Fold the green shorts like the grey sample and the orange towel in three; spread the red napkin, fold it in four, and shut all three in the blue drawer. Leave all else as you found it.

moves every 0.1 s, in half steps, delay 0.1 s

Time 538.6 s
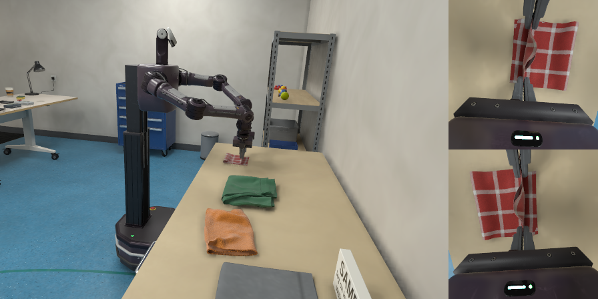C517 R536646683503597523599500486003e468568635 L541646710497597476401500514002e495547777

R502514499502500508500 L503514501502500508500
R502512499502500508500 L500514500501500509500
R500514500501500509500 L500514500501500509500
R500512500500500507500 L501512502502500508500
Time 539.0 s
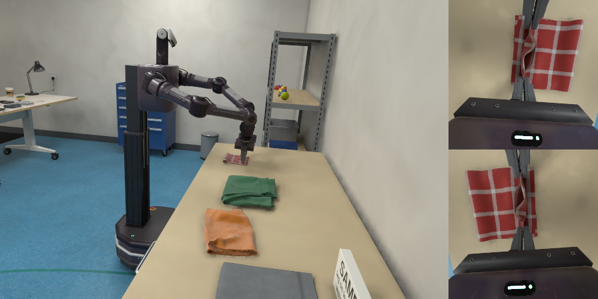C517 R537650682497597525599507486003e471566642 L542650710490597477401493514002e494550769

hold
R495506499 L498500501
hold
hold
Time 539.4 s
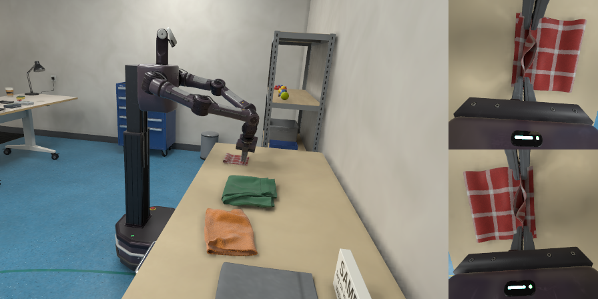C517 R538651683494597525598510486003e473565647 L543652710487597478402490514002e492553763

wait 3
L494500501
hold
hold
R494504497499500498510e503494501 L497496502499500498510
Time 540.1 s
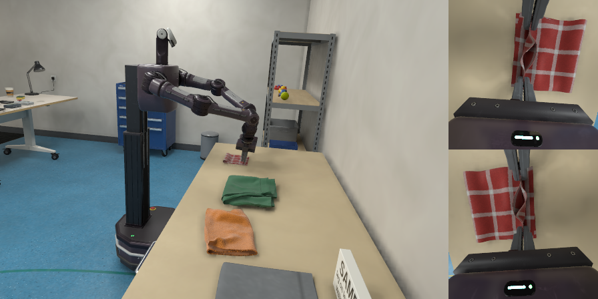C517 R538651683494597525598510486003e473565647 L543652710487597478402490514002e492553763

R495502496498500497507e500492493 L498494504498500497507
R495502496498500497500e499496494 L499494503500500496500
R495502499498500497514e497498495 L499494503500500496511
R496500498499500494500 L502492499499500494500
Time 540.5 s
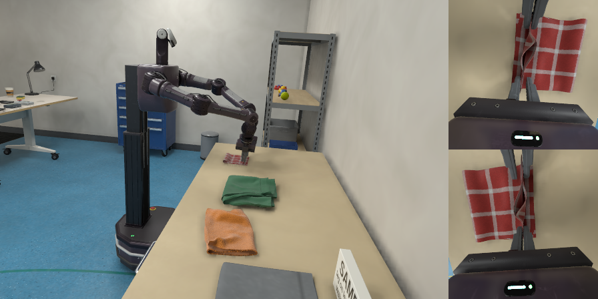C517 R538651682496597525599508486003e473564644 L543651710489597478401492514012e493552766

R502496499499500494513 L503494501499500494513
R503496498499500494500 L505496501500500496500
R507496500499500494521 L505496501500500496525
R509496499500500496500 L507496500499500494500
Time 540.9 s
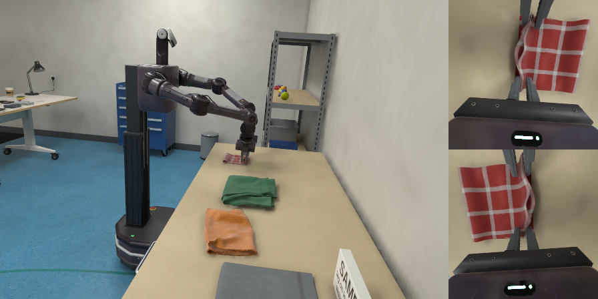C517 R539651681500597524599504486013e472564641 L545650709493597477401496514020e494551768

R511494498500500496509 L510496501499500494500
R512496500499500494500 L510496501499500494500
R511496498498500492500 L509494499498500492504
R511494498499500491500 L510494501499498491500
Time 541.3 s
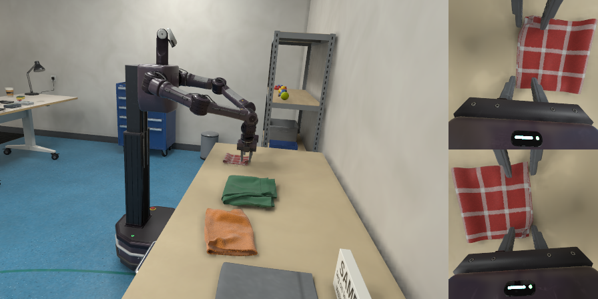C517 R542650681504597523599500486036e472564641 L548650709497597476401501514034e494551769

R513494499499500491504 L510494501499498491500
R512494497498500489500 L510492501498500492500
R511490498498500489500 L510490501499500491504
R507484496497500488500 L508484502499500487500
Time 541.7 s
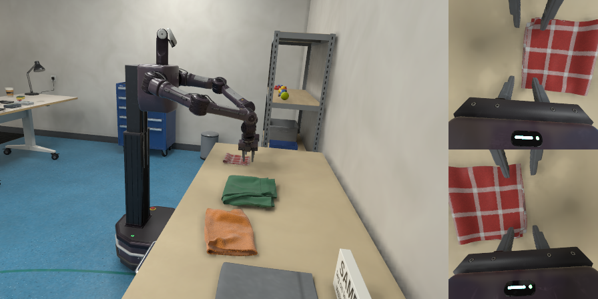C517 R546650680511597522599493486040e471564639 L551649709504597475401507514038e494550771

R506474494497500483505 L506474503497500483500
R503462494498500480500 L507462508496500481500
R503456494498500480500 L505456509496500481500
R501470495 L501470506497500488500
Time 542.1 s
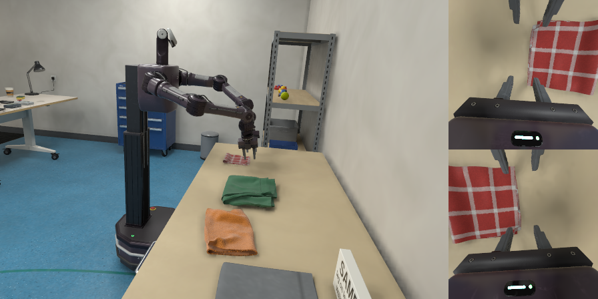C517 R548644679522595520597481486045e467563632 L553643709515595474403519513042e495546778

L499490503500500496503
R498500501500500500500
R498500501
hold
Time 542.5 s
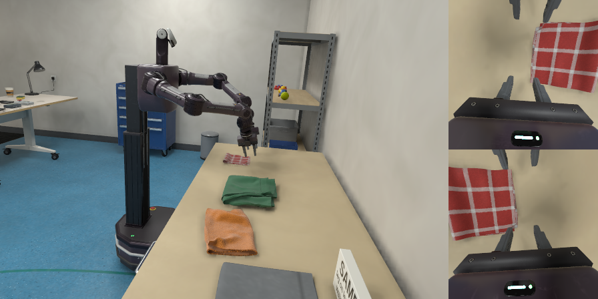C517 R548641678526594520596476486045e466562629 L554640710520594473404525513042e495544782

hold
L497498502
hold
hold
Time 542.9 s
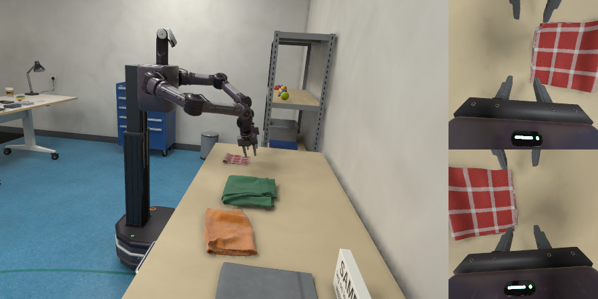C517 R548641678526594520596476486045e466562629 L554640710520594473404524513045e495544782

hold
hold
hold
L498496501
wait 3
R473484497498500492503 L489496497502500503500
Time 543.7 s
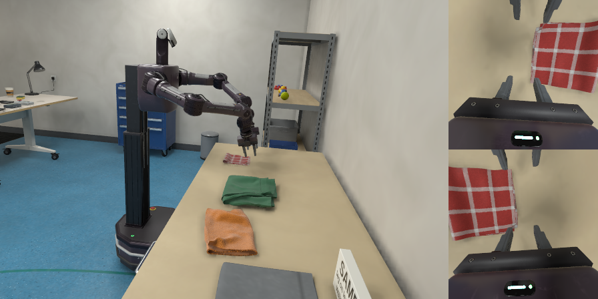C517 R548641678526594520596476486045e466562629 L554640710520594473404524513045e495544782

R447470492496500486505 L483494494503500505500
R436466489497502483500 L481494491503500505500
R434470495497502483508 L481496491501500506500
R437474500498500485500 L482498492501500506500
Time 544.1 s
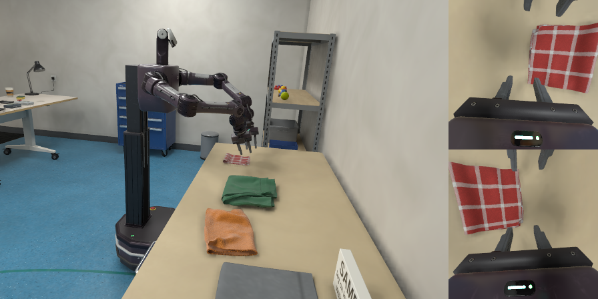C517 R539636677535592518593467486045e457562618 L551639708517595475403521514045e495543780

R439478503498500485503 L484498493501500506500
R440484508497500483500e457492467 L483498491501500506500
R438488509495500484500 L482500492503500505500
R435492512497500483500 L481500491503500505500
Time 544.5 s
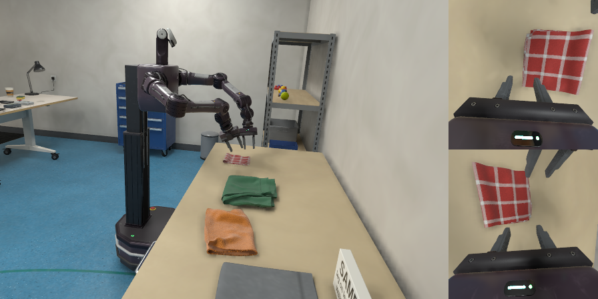C517 R526631677546587516588455487056e446561608 L548639706512596476402516514045e495543777

R435498515496500481503 L481502491501500506500
R436500517495500480500 L480502489501500506500
R433500521495500480500 L480504489501500506500
R432500522497500479500 L482508490501500506500
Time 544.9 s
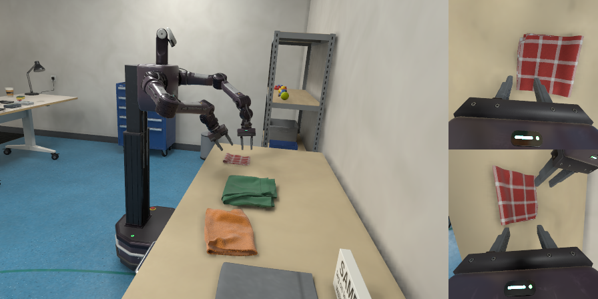C517 R511630680558580513581443488059e436562603 L544640703508597477402511514045e495544774

R434502522498500480504 L482510490501500506500
R447502517498500485500 L484508493502500503500
R464500514498500489500 L489504497501500502500
R471498514498500489500 L492504498501500502500
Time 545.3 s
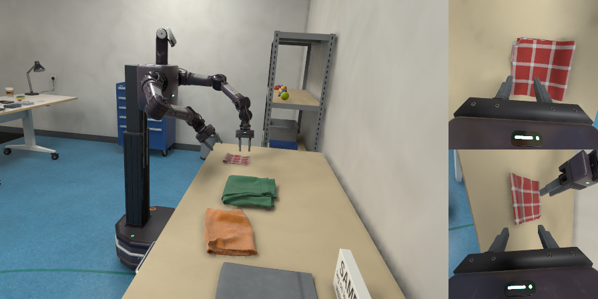C517 R498631684569572511573432489063e426563599 L541642701504598479401507514045e494545770

R471500514498500489500 L492504498500500504500
R472500512498500489500 L492504498
R473500509498500489500 L493504500501500502500
R473498509498500489500 L493504500501500502500
